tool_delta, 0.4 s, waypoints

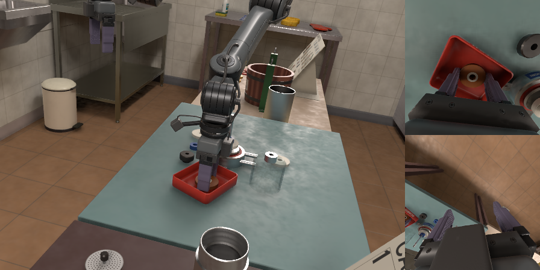R -270 251 1080, 0 100 0, -55 0 83, 94. L 67 474 758, 0 100 0, 28 0 96, 57. Camera 492, 5 43 90, 99 -12 0

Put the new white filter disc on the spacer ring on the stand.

R500500500500500500500 L500499497500500500515
